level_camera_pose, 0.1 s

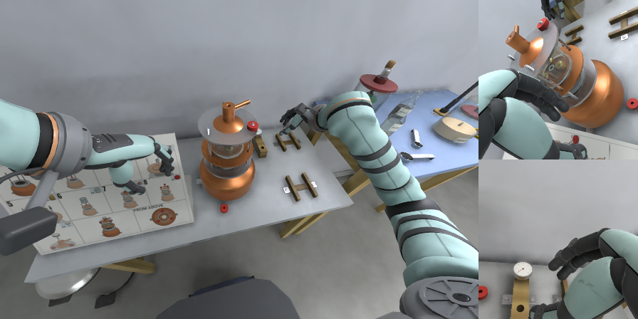R 159 321 393, -48 86 18, 26 -6 96, 39, tips 12 14 105, 20 65 105, 5 65 106. L -133 244 144, 0 100 0, -57 0 -82, 36, tips 13 -15 104, 20 -64 106, 6 -63 105. Base. Head -14 37. Camera 528, 5 78 62, 100 -6 0
R540580348452586518526494596039t500500500i500500500m500500500 L467561286500600500443500418036t500500500i500500500m500500500 B500500500 E500500

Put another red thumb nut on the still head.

R536584352457590512505490599039 Lt500499501m500499500
